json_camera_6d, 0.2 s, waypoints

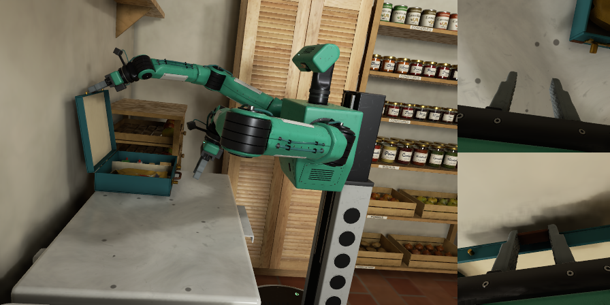R -514 -242 1280, -92 39 3, -8 -24 97, 40. L -108 70 1146, -45 87 18, -8 -24 97, 46. Base. Camera 473, 11 -97 -24
{"right": {"position": [-0.514, -0.242, 1.280], "rotation": [-0.385, -0.887, -0.255, -0.076, -0.245, 0.967], "gripper": 0.040}, "left": {"position": [-0.108, 0.070, 1.146], "rotation": [-0.890, -0.420, -0.179, -0.080, -0.243, 0.967], "gripper": 0.046}, "base": [0.000, 0.000, 0.000]}

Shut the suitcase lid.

{"right": {"position": [-0.498, -0.244, 1.281], "rotation": [-0.387, -0.886, -0.255, -0.074, -0.245, 0.967], "gripper": 0.036}, "left": {"position": [-0.108, 0.070, 1.146], "rotation": [-0.890, -0.420, -0.179, -0.080, -0.243, 0.967], "gripper": 0.046}, "base": [0.000, 0.000, 0.000]}
